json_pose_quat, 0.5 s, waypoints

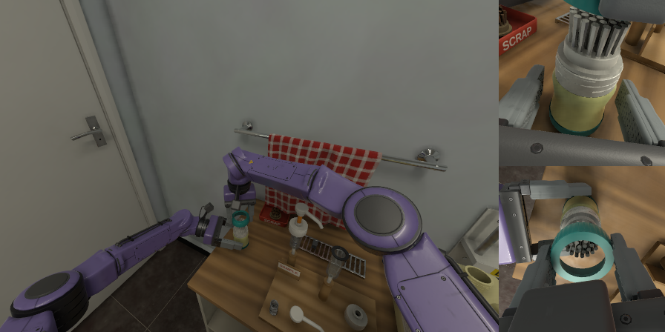R 586 15 134, 0 0 -100, 10 -99 0, 58. L 587 18 41, -10 -96 -24, -99 11 0, 74. Base. Camera 141 -2 590, 87 -3 -50, -3 -100 0
{"right": {"position": [0.586, 0.015, 0.134], "rotation": [0.001, 0.999, 0.052, -0.002], "gripper": 0.058}, "left": {"position": [0.587, 0.018, 0.041], "rotation": [0.457, 0.526, -0.587, 0.412], "gripper": 0.074}, "base": [0.000, 0.000, 0.000]}

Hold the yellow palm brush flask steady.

{"right": {"position": [0.586, 0.013, 0.111], "rotation": [0.000, 0.999, 0.051, 0.000], "gripper": 0.050}, "left": {"position": [0.587, 0.012, 0.037], "rotation": [0.466, 0.518, -0.587, 0.413]}}
